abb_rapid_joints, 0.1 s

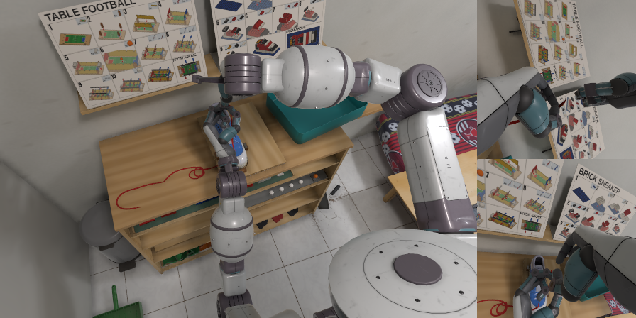R joints 144 20 -84 95 66 -99 99, 795 70 1172, 16 12 -98, 90 -43 9, 5, tips 24 40 133, 27 76 135, 8 54 93. L joints 56 4 -14 120 -3 -30 117, 800 49 1117, 55 -72 43, -79 -61 0, 0, tips 25 -51 133, 28 -66 135, 9 -56 79. Torso joints 316. Base. Camera 176 271 1826, 51 -20 -84, -37 -93 0
T_ROB_R: MoveAbsJ [144.2,19.9,-83.7,95.1,66.1,-99.4,98.8], vmax, fine, tool0;
T_ROB_R: g_MoveTo 4.5;
T_ROB_R: Set_thumb [24.2,40.2,133.1];
T_ROB_R: Set_index [26.8,75.8,135.4];
T_ROB_R: Set_middle [8.4,54.5,92.7];
T_ROB_L: MoveAbsJ [55.8,3.8,-13.5,120.3,-3.4,-30.1,117.2], vmax, fine, tool0;
T_ROB_L: g_MoveTo 0.0;
T_ROB_L: Set_thumb [24.8,-50.6,132.9];
T_ROB_L: Set_index [27.7,-66.2,134.9];
T_ROB_L: Set_middle [8.8,-55.5,78.8];
Set_torso [315.5];
Set_base [0.0,0.0,0.0];

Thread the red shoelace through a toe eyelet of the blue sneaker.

T_ROB_R: MoveAbsJ [144.8,18.1,-85.3,93.4,67.3,-102.3,103.3], vmax, fine, tool0;
T_ROB_R: Set_thumb [24.1,40.1,133.0];
T_ROB_R: Set_index [26.2,76.0,135.3];
T_ROB_R: Set_middle [8.3,54.8,92.7];
T_ROB_L: MoveAbsJ [55.8,3.9,-13.5,120.3,-3.3,-30.1,117.2], vmax, fine, tool0;
T_ROB_L: Set_thumb [25.0,-58.1,128.9];
T_ROB_L: Set_index [28.9,-58.5,130.7];
T_ROB_L: Set_middle [8.8,-55.4,78.9];
Set_base [-0.1,0.0,0.0];
